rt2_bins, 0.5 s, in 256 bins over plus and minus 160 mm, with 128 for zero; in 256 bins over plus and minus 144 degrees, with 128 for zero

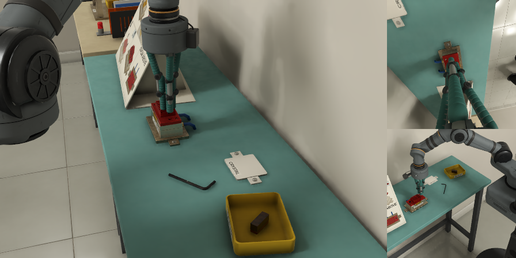R 491 359 85, -1 0 -100, -86 -50 1, 8. Base. Camera 297 -572 550, 23 84 -49, 96 -27 -2

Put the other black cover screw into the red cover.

0 128 127 116 128 128 128 254 128 128 128
